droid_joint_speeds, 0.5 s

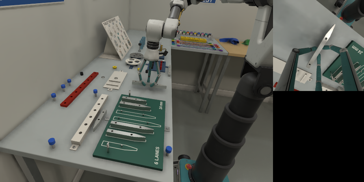R joints 84 52 -117 129 66 -69 -9, 418 -181 39, 0 0 -100, -4 100 0, 23, tips 0 -12 201, 17 12 200, -18 12 199. Torso joints 473. Base. Camera 378 591 473, 11 -84 -54, -98 -17 7

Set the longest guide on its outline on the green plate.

[0.07, -0.57, 0.18, -0.11, 0.23, -0.17, 0.41, 0.95, 0.000, 0.000, 0.000, 0.000, 0.000, 0.000, 0.000, 0.000, 0.000, 0.000, 0.000, 0.000, 0.000]
